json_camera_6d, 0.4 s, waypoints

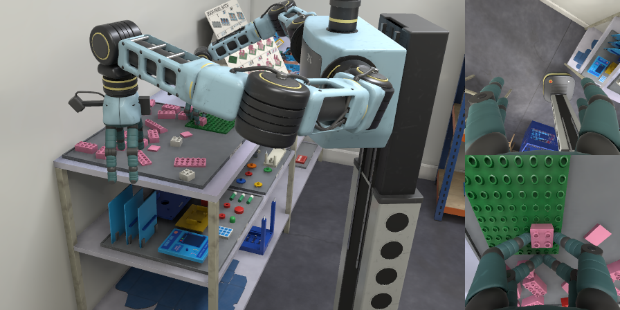R -130 -132 1782, -14 87 47, -38 40 -84, 28, tips 18 -23 130, 19 22 131, -19 7 126, -19 -6 126. L -198 8 939, -2 89 45, -8 -45 89, 112, tips 19 66 131, 19 -66 131, -19 -66 131, -19 66 131. Base. Camera 728, 2 -89 -45
{"right": {"position": [-0.130, -0.132, 1.782], "rotation": [0.917, 0.292, -0.273, -0.376, 0.398, -0.837], "gripper": 0.028, "thumb": [0.018, -0.023, 0.130], "index": [0.019, 0.022, 0.131], "middle": [-0.019, 0.007, 0.126], "ring": [-0.019, -0.006, 0.126]}, "left": {"position": [-0.198, 0.008, 0.939], "rotation": [-0.997, 0.018, -0.075, -0.075, -0.454, 0.888], "gripper": 0.112, "thumb": [0.019, 0.066, 0.131], "index": [0.019, -0.066, 0.131], "middle": [-0.019, -0.066, 0.131], "ring": [-0.019, 0.066, 0.131]}, "base": [0.000, 0.000, 0.000]}

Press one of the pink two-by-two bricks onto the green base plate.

{"right": {"position": [-0.137, -0.158, 1.777], "rotation": [0.910, 0.340, -0.236, -0.367, 0.400, -0.840], "gripper": 0.045, "thumb": [0.018, -0.030, 0.131], "index": [0.019, 0.029, 0.131], "middle": [-0.019, 0.026, 0.130], "ring": [-0.019, -0.026, 0.130]}, "left": {"position": [-0.198, 0.007, 0.939], "rotation": [-0.997, 0.017, -0.077, -0.076, -0.454, 0.888], "gripper": 0.112, "thumb": [0.019, 0.066, 0.131], "index": [0.019, -0.066, 0.131], "middle": [-0.019, -0.066, 0.131], "ring": [-0.019, 0.066, 0.131]}, "base": [0.000, 0.000, 0.000]}
